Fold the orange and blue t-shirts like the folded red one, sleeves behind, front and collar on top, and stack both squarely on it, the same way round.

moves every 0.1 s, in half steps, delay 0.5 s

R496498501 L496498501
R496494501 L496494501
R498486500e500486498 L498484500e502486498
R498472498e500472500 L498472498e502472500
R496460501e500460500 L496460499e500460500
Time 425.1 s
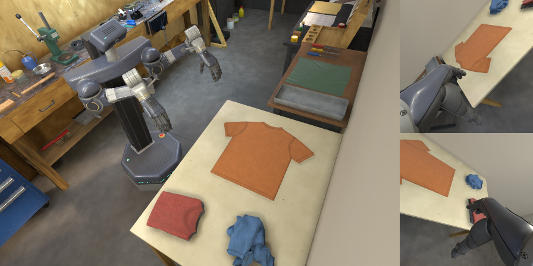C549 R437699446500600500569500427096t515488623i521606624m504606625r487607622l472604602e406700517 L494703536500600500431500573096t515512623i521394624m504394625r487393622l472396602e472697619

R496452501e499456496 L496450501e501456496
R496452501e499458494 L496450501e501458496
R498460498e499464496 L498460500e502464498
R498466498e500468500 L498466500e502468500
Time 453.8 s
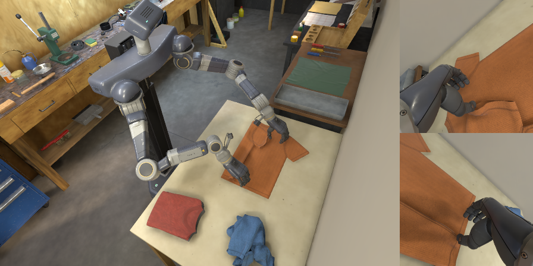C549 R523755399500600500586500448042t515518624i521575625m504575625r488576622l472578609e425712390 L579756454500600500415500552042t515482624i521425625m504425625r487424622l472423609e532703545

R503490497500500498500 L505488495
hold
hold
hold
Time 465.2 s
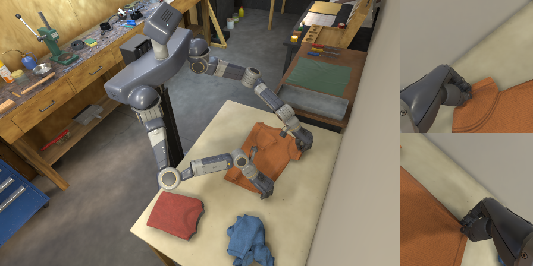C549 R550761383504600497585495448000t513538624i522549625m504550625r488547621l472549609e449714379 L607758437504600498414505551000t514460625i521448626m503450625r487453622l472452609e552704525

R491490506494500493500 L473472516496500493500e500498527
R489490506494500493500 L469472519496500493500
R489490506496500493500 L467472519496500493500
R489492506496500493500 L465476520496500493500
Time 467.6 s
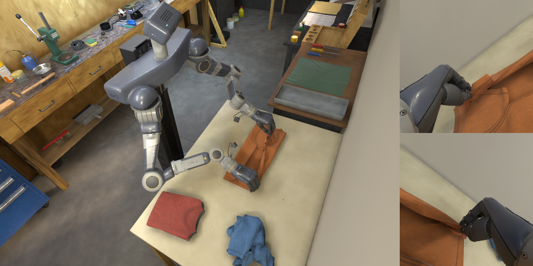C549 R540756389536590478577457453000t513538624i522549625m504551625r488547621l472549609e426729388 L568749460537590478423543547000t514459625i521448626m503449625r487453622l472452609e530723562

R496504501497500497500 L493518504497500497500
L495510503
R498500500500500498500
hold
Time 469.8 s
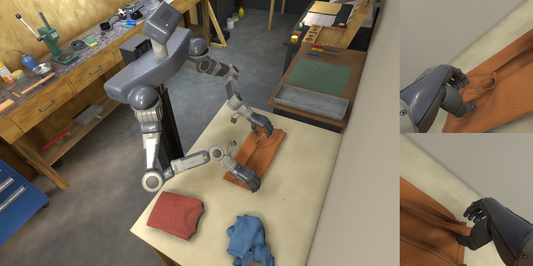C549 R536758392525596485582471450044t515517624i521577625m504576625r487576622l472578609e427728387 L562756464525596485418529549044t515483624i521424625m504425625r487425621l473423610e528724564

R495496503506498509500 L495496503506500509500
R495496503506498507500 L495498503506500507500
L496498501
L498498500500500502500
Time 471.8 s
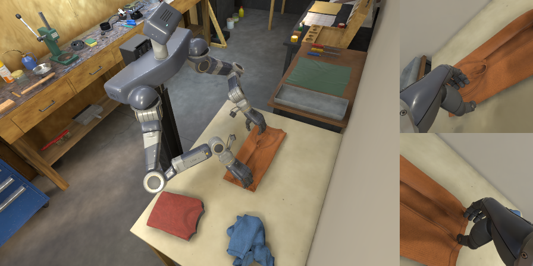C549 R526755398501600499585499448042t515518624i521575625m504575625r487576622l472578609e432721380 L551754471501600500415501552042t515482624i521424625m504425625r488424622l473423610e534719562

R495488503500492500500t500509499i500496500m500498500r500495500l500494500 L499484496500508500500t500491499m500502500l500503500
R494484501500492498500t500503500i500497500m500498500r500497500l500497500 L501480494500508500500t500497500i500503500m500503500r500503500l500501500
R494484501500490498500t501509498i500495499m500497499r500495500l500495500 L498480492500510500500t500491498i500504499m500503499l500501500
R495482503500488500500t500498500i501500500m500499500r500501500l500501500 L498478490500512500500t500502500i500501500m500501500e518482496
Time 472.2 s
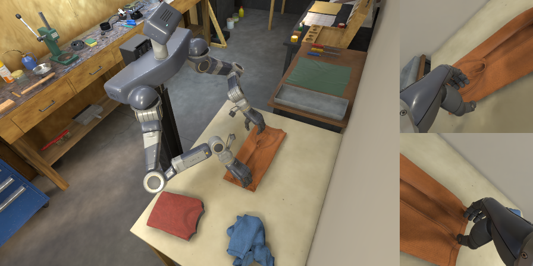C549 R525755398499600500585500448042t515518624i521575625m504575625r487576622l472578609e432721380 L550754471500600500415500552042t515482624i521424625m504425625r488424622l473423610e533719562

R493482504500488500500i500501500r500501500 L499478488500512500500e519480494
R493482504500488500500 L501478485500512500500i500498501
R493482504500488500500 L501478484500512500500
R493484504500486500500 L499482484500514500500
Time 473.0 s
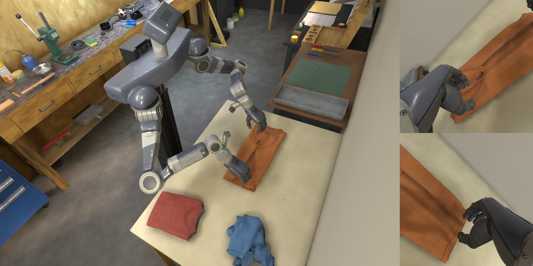C549 R523749399500600500592500461035t515522624i521572625m504572625r487572622l472574609e429717378 L551746467500600501423500564034t515477624i521428626m504428625r488428621l473425610e539714561

R489498506500474500500e480488494 L498498464500526500500
R487498507502472500500e480490494 L497500460500528500500
R487500507502472500500e480488494 L496500454498528500500
R488500509500470500500 L497498447498528498500
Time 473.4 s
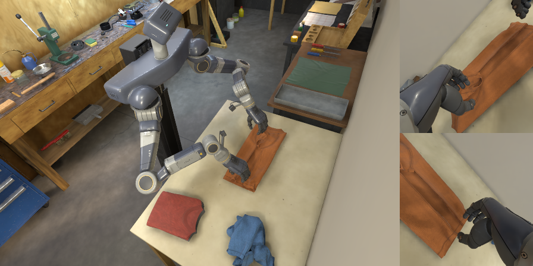C549 R522746400500600499596500473035t515522624i521572625m504572625r487572622l472574609e427716377 L551743462500600500432500573035t515478624i521428626m504428625r488428621l473425610e542712558

R486498509500470500500 L496498444500528498500
R486498509500470500500 L494500442500528500500
R485500507500470500500 L495498440498528500500e520482449
R486500509500470500500 L495498438498530500500e517482447
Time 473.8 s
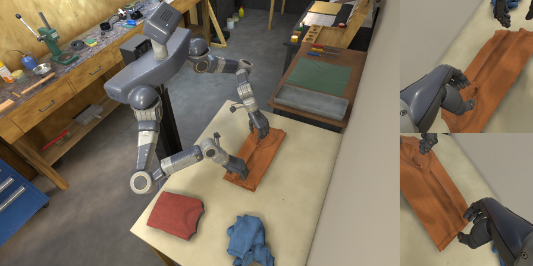C549 R519746401500600500600500493035t515522624i521572625m504572625r487572622l472574609e422713375 L550743454500600501448499585035t515478624i521428626m504428625r488428621l473425610e545709553

R486498509500470500500 L492498436498530500500e514484442
R486498509500470500500 L490500437498528500500
R487498507500470500500 L491500439500528498500
R489498506500470500500 L489500441500528498500
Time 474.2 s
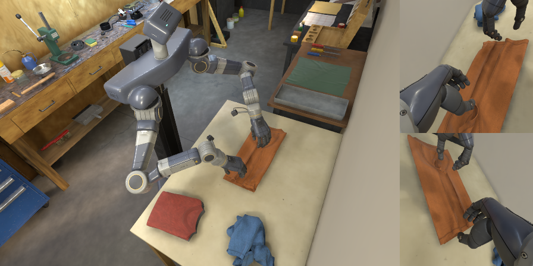C549 R517746403500600500599500517035t515522624i521572625m504572625r487572622l472574609e419710374 L550743441500600501468499595035t515478624i521428626m504428625r488428621l473425610e550706544

R492500508500470500500e505490495 L490498445498528500500
R492500508500470500500e509490494 L489498449498528500500
R493500506500472500500e511494495 L488498454498528500500
R495500505500476500500 L487500460500526500500
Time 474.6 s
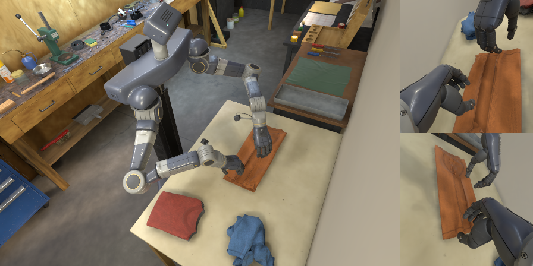C549 R514746405500600500592500539035t515522624i521572625m504572625r487572622l472574609e417708373 L548743426500600500490500599035t515478624i521428626m504428625r488428621l473425610e553702531

R495500505500478500500 L488502464500522500500
R495502505500482500500 L488506466498518500500
R497504505502486500500 L489508468498516498500
R499508504502486500500 L490512472498516498500
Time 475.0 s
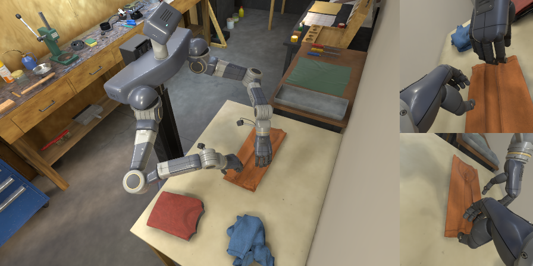C549 R512747406500600500581500559035t515522624i521572625m504572625r487572622l472574609e417706373 L546743413500600500512500599035t515478624i521428626m504428625r488428621l473425610e553700518

R499510504500486498500 L490512473498514500500
R499510504500486498500 L491516475498514500500
R497510507500488500500 L489516478498514500500
R499510506500488500500 L489516480498514500500
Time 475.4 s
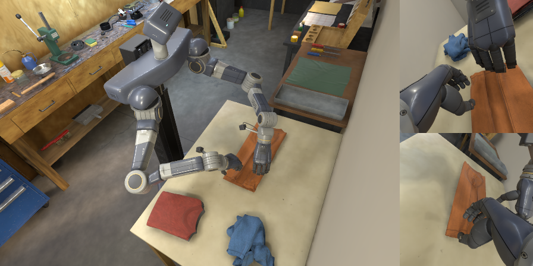C549 R511747406500600500571500571035t515522624i521572625m504572625r487572622l472574609e419706372 L544744405499600500528500596035t515478624i521428626m504428625r488428621l473425610e550699507

R499510504500488500500 L490516482500512500500
R499510504500490500500 L492514481500510500500
R501508506502492500500 L492512483498510500500
R501508506502492500500 L491512488498510500500
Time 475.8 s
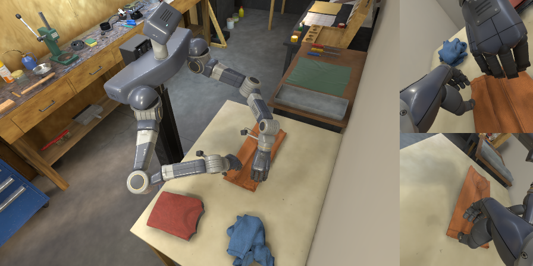C549 R511749407501600501562498578035t515522624i521572625m504572625r487572622l472574609e421708373 L542748398499600499539501592035t515478624i521428626m504428625r488428621l473425610e547700499

R501506504500492500500 L492510492498508500500
R498502502 L495506497
L496502501500502500500
hold
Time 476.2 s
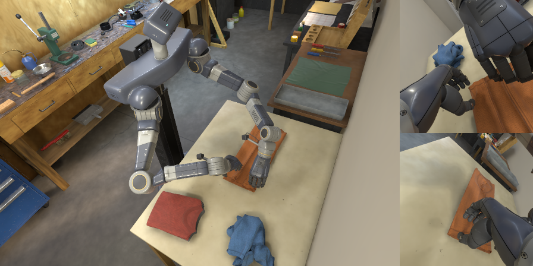C549 R511752407501600501556498583035t515522624i521572625m504572625r487572622l472574609e423708373 L540751393499600499547501588035t515478624i521428626m504428625r488428621l473425610e543700492

hold
hold
hold
R501500504 L501496504
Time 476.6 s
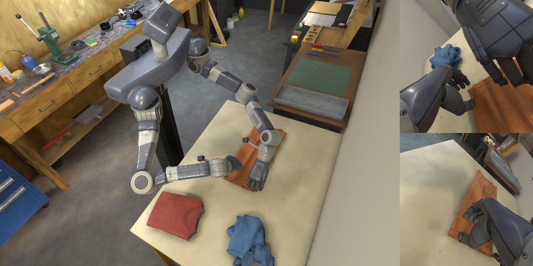C549 R511753408501600502552498585035t515522624i521572625m504572625r487572622l472574609e424709373 L539753391498600498551502586035t515478624i521428626m504428625r488428621l473425610e541701489

L503496503
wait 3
R501510504e502500500 L499512504500500498500
R499522504e502504502 L499524506
R499526504500498498500 L497528507
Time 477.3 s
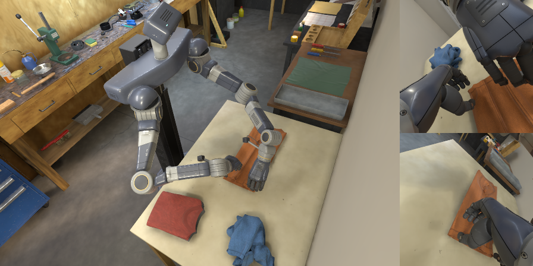C549 R511753408501600502552498585035t515522624i521572625m504572625r487572622l472574609e424709373 L539753391498600498552502586035t515478624i521428626m504428625r488428621l473425610e540701488

R499526504 L497526507e498504498
R499516504 L499514504e500500498
hold
hold
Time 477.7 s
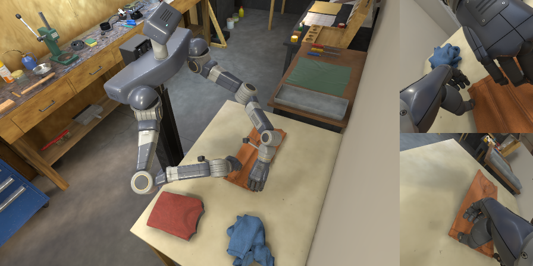C549 R511755408501600502552498585035t515522624i521572625m504572625r487572622l472574609e424709373 L539755391499600498552502585035t515478624i521428626m504428625r488428621l473425610e540701488

hold
hold
L498500502
R500502502 L498502502
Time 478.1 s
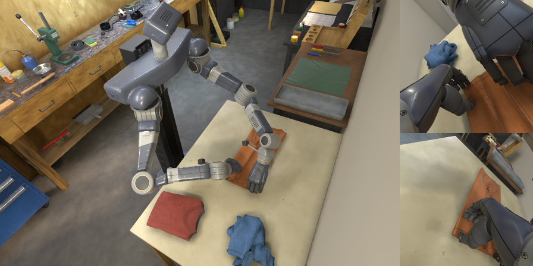C549 R511760408502600502551497586035t515522624i521572625m504572625r487572622l472574609e424711374 L539760392499600498552502585035t515478624i521428626m504428625r488428621l473425610e540703489

R500504502 L499506504
R499506504 L499506504
R498506502 L499508504
R500506502 Lt500501501i500501499
R500508502t500500501
L500508502t500501501
Rt500503500i500499500r500495500l500495500
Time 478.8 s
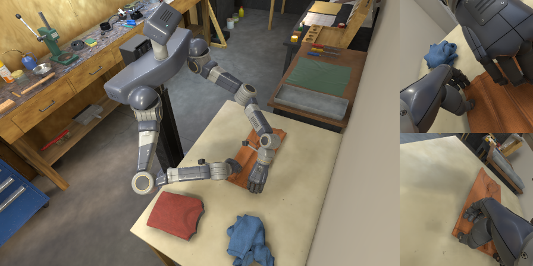C549 R511760408502600502551497586035t515522624i521572625m504572625r487572622l472574609e424712374 L539760392499600498552502585035t515478624i521428626m504428625r488428621l473425610e540703489

Rt501507499i500497500m500498500
Rt501509499i500496500
Rt500506499r500498500l500498500 Li499500501
Rm500498500r500498500l500498500 Li499499501
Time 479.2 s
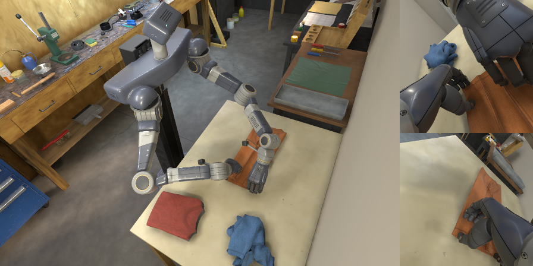C549 R511761409502600502551497586035t515522624i521572625m504572625r487572622l472574609e424712375 L539760392499600498552502586034t515478624i521429625m504428625r488428621l473425610e540703488

Rt500499500r500497500l500497500 Lt499501500
Ri500499500
Rt500498501 Lt499500500i500501500m500501500r500501500l500499500
Rt501509499i500495499m500497500 Lt500495500i501506500m500505500r500505500l500503500
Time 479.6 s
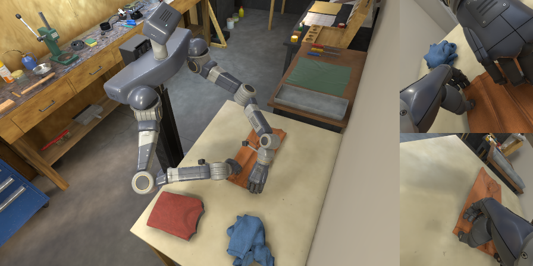C549 R512761408502600502551498586029t515526624i521570625m504571625r487568622l472570609e424712375 L539760392499600498552502586035t515478625i521429625m504428625r488428621l473425610e539703488

R498506500t502522493i500487497m500493498
Rt504535485i500480494m500489497r500499500l500499500 Li500506500m500505500r500505500
Rt504530485i500482494m500489497r500497500l500497500 Lt500495500i500506500m500505500r500505500l500504500
Rt503520490i499484494m501492498r500496500l500496500 Lt499495500i500506500m500505500r500505500
R498506500i499483494m501492498l501496500 Lt499494500i500507500m500505500r500505500l500505500
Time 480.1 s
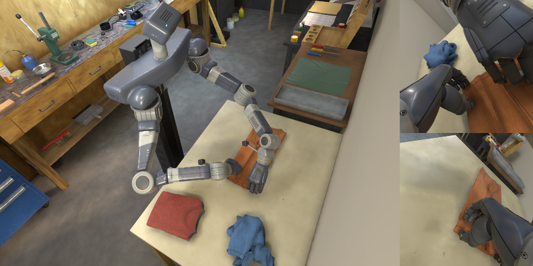C549 R512761409502600502551497586026t515528623i521569625m504569625r487564622l472567609e424712375 L539760392499600498552502586034t515478624i520429626m504428625r488428621l473425610e539703488

Rt503519490i499481493m501491497r500497500l501497500 L497506503t500494500i500507500m500505500r500505500l500505500
Rt503520489r500497500l500497500 L499506504500500500500t500493499i500507499m500505500r500505500l500506500
Rt503521489i499480493m500490497r500497500l500497500 L499508504t500493499i500508499m500505500r500505500l500506499
Lt500493499i500507499m500505500r500505500l500506499
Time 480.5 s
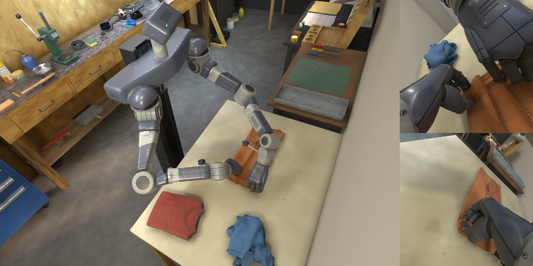C549 R512761409502600502551497586000t517547618i521562624m504562623r487563622l472565609e424712375 L539760392499600498552502586024t516475625i521436626m504435625r488435622l473430610e539703488

Ri498479492m500490496r500498500 L498508502i500506500m500505500r500505500l500506500
Rt503523487i498478491m500489495r500497500l500498500 Lt501499500i500506499m500505500r500505500
Rt503523487m500489496 Li500507498m500506500r500505500l500505500
Lm500506499r500505500l500506500
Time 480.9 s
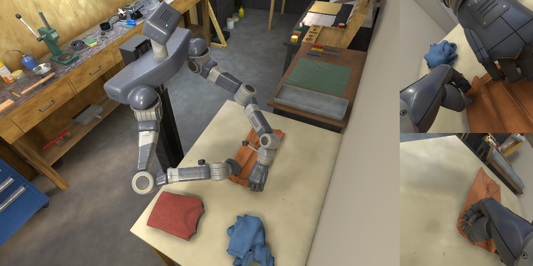C549 R512761409502600502551497586000t517547619i522562625m505561624r487559622l472560609e424713375 L539760392500600498552502586013t515470625i521443626m504441625r488441622l472436610e540703488

Rm501489496 Li499502499m500506499r500505500l500506500
Rt503524487l500499500 L499510504t502481494i498509496m500504497l500506500
R498506500i499477491 Lt504466486i497517492m501507495
Rm500489495r500499500 L499508504t506457479i498522489m501509494
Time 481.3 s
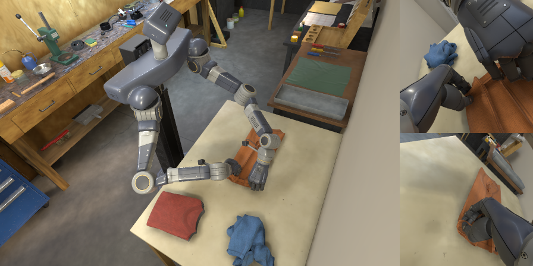C549 R512761409503600502551497586000t517547619i521562625m504560624r487556622l472558609e424713375 L539760392500600498552502586006t514469625i522448626m504447626r488447622l472443609e539703488

Rt503524486m500488495r500498500l500499500 Lt506460479
Rt503524486 Lt506460479i496523488m501511494
R496508501m501487495l500499500 Li497525488m502512494
Rt504523486r500498500l500499500
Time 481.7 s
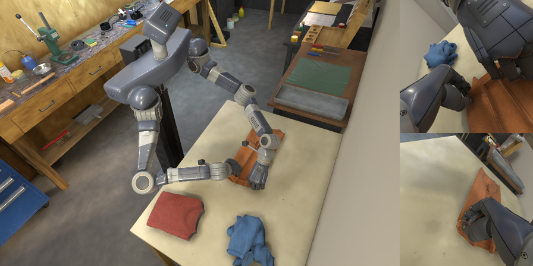C549 R512761409503600502551497586000t517547619i521562625m504560625r487556622l472557609e424713375 L539760392500600498552502586002t514468624i521450625m504451625r487453622l472450609e539703488

Rt504524486i494481491l500499500 Lt506460479
Lt506459478i497525487m503512494
R498506498l500499500
Ri494480491r500499499
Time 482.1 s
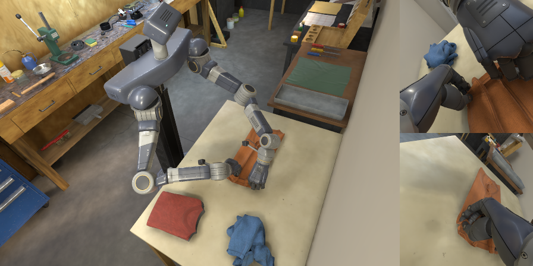C549 R512761409503600502551497586000t515549619i526557625m503559625r487554622l472556609e424713375 L539760392499600498552502586000t514465624i521449626m505450625r488453622l472451609e539703488

L498510502
hold
Rm501487495
L498508502
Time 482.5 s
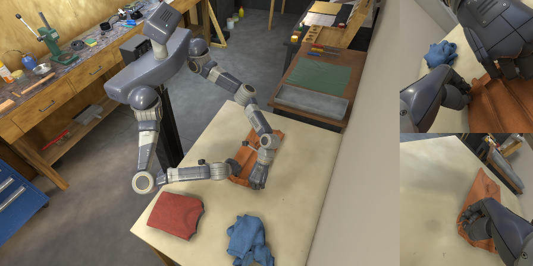C549 R512761409503600502551497586000t515549619i526557625m504559625r487553622l472555609e424713375 L539760392499600498552502586000t514465624i521450626m504451626r488453622l472451609e539703488

hold
R496508501r500499500
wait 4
R498494502499500504500 L499496506
R501482506497500505500 L502482510498500500500
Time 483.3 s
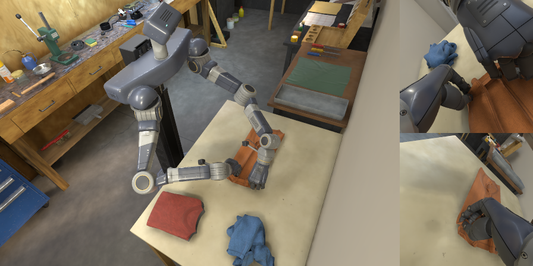C549 R512761409503600502551497586000t515549619i526556625m504559626r487552622l472554609e424713375 L539760392499600498552502586000t515465624i521450625m507451626r488453622l472451609e539703488

R505468511497500503500t505524486l500499500 L505468513497500503500
R507458515497500503500t505524486m501487494 L507458515495502503500
R508454519495500505500r500499500 L508452519495502503500
R511452522495500505500e532466485 L511450520495500503500
R515450523497502503500t505524485i493481491e534464486 L513450524495500503500
R516450527497502503500 L515450530495500503500
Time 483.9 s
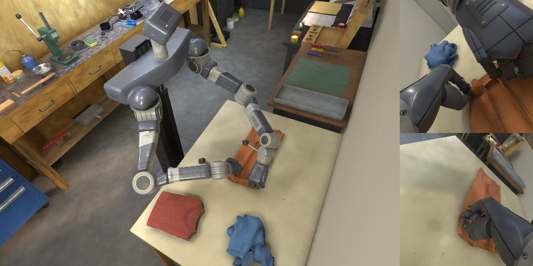C549 R512759409501600501551498586000t515550619i526555625m504558626r487552622l472554609e425711374 L539759392499600498552502586000t515465624i521450626m507450626r488453622l472451609e540703490

R517452533495500503500 L517452533495500503500
R518454535 L520452535495500503500e519490531
R520458535496500501500m500486494 L520456537495500503500e519488531
R520462535495500503500 L520462535497500503500
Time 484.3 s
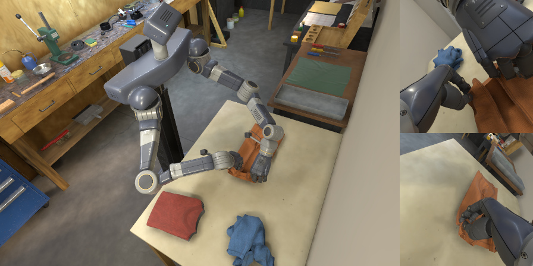C549 R514749412498600498551503586000t515550620i526555625m505559626r487551622l472553609e430706371 L541749395497600494552507585000t515465624i521450626m507450626r488453622l472451609e544702495

R520466535495500503500 L520466535497500505500
R520470535t505525485r500499500l500499500 L520470535497500503500
R517476531498500500500m500486493 L517476531497500503500
R514482526e532478505 L514480526497500503500
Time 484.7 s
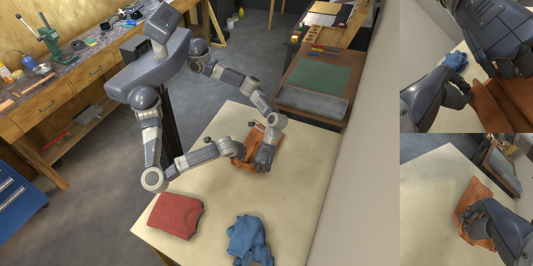C549 R518739418496600495552506585000t515550620i527555625m505559626r487551622l472553609e439699369 L545738402494599490552512585000t515464624i521450626m507450626r488453622l472451609e549700502

R507488515498500500500e519484502 L505490515
hold
hold
L498498500
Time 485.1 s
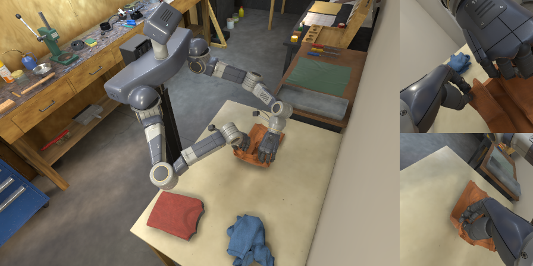C549 R523731426494599492552510585000t515550620i527555625m505558626r487551622l472553609e449693370 L550731409492599487551515584000t515464624i521450626m507450626r488453622l472451609e551699509

hold
hold
hold
L498500500
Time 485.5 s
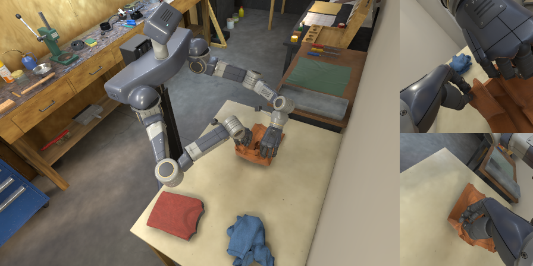C549 R525729429493599491551512585000t515550620i527554625m505558626r487551622l472552609e453690370 L552728412491599485551517584000t515464624i521450626m507450626r488453622l472451609e552699512

hold
hold
hold
hold
R505492511498500500500 L505490513498500500500
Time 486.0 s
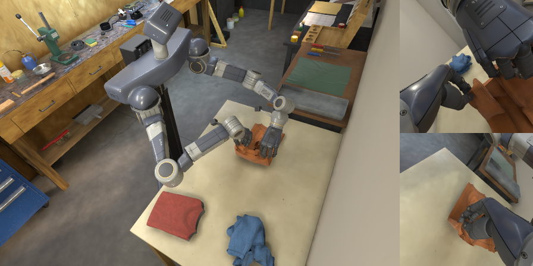C549 R525729429493599491551511585000t515550620i527554625m505558626r487551622l472552609e453690370 L552728412491599486551517584000t515464624i521450626m507450626r488453622l472451609e552699512

R511484522 L511482524496500501500
R517478531496500501500 L517480531496500501500
R518478535 L518480535497500503500e507494523
R518480537496500501500 L520480537497500503500
R521484538496500501500 L523482538497500503500
R523486542496500501500e546478523 L523488542495500503500
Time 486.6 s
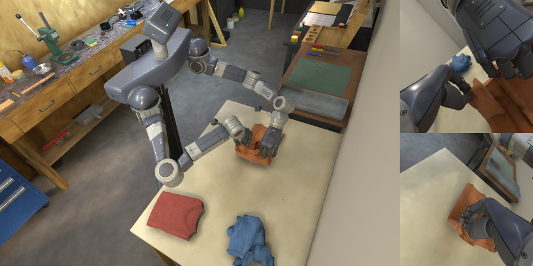C549 R525728430493599490551512585000t515550620i527554625m505558626r487551622l472552609e454689371 L552728413491598485551517584000t515464624i521450626m507450626r488453622l472451609e552699513

R524490544497500503500e549480528 L526492545495500503500
R527494547497500503500e550482532 L527494549495502503500
R529496549496500501500 L527494549495502503500
R529498551494500501500 L529496549497500503500
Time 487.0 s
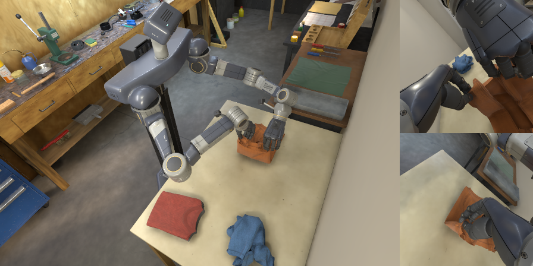C549 R529724437492599488551514585000t515550620i527554625m505558626r487551622l472552609e463685373 L557723420490598482551521584000t515464624i521450626m507450626r488453622l472451609e553699519

R528502551495500503500 L529502551497500503500
R529508551497500503500 L529508551495500503500e495508532
R529512551496500501500 L529514551495500503500e494508530
R527516549494500501500 L529518551495500503500e493512524
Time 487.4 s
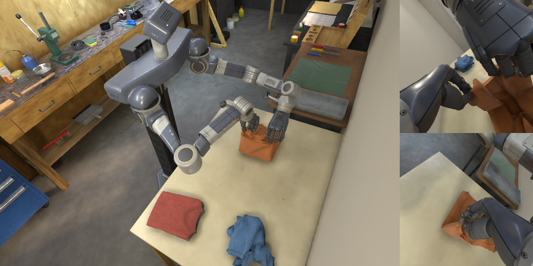C549 R535722446490598485551518584000t515551620i527554625m505558626r487551622l472552609e473681379 L562721429487597478550525583000t515464624i521450626m507450626r488453622l472451609e553701527

R527522547494500501500 L527522547495500503500e492514520
R526526545496500501500 L526526545495500503500e492514518
R523530542497500503500 L524530544495500503500e491514514
R523534538495500503500 L523534540495500503500e492512510
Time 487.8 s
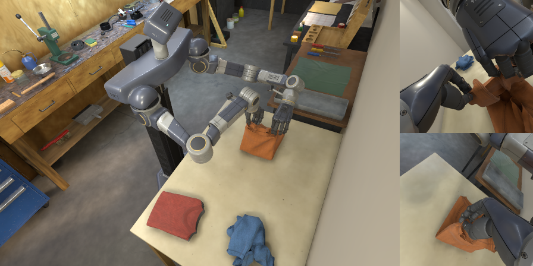C549 R542722457488598481550522583000t515551620i527554625m505558626r487551622l472552609e484679389 L569722441485595474550530581000t515464624i521450626m507450626r488453622l472451609e552703534

R520536537494500501500 L520536537497500503500
R517538533496500501500 L517540533497500503500
R515540530496500501500 L517540529495500503500
R513540524496500501500 L514540526495500503500
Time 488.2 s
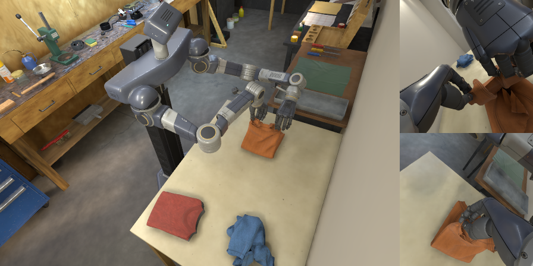C549 R549727468486596477550527583000t515551620i527554625m505558626r487551622l472552609e493678400 L576727451482594470549535580000t515464624i521450626m507450626r488453622l472451609e550706540

R511540522497500503500e510512539 L511540522
R508538519496500501500e510508535 L508538519496500501500
R505536515496500501500 L505536515497500503500
R505534511 L505534511497500503500t506460479
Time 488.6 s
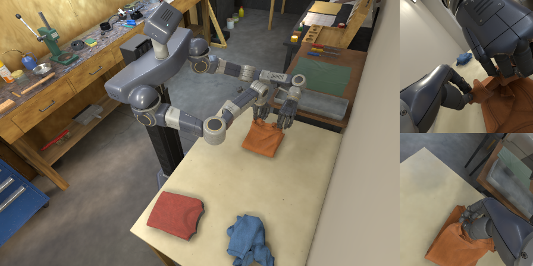C549 R554735476484595474549531581000t515551620i527554625m505558626r487551622l472552609e498681411 L581735460480592466548539579000t515464624i521450626m507450626r488453622l472451609e548710542

R504532509498500500500 L504532509
R504530507498500500500 L502530508498500500500
R499526506498500500500 L501524506498500500500m498514492
R498514502 L498514502498500500500
